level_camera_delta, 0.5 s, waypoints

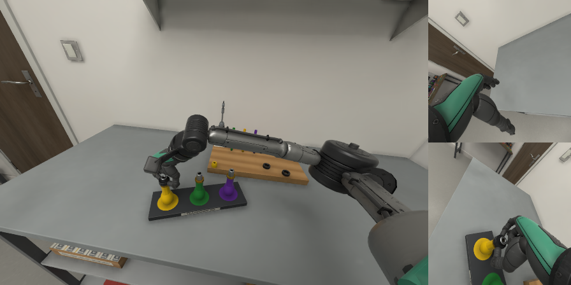R -130 333 307, -1 100 0, -87 -1 50, 16, tips 17 25 106, 17 68 107, 7 45 63, -10 43 56, -22 42 51. L -461 148 206, 0 100 0, 35 0 -94, 96, tips 15 12 123, 21 -106 124, 4 -106 125, -13 -107 122, -28 -104 102. Base. Head -20 23. Camera 435, 3 51 86, 100 -5 0

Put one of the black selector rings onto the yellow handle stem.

R500501500500500500503t500498500i500502500m500500500r500500500l501499501 L500500500 B500500500
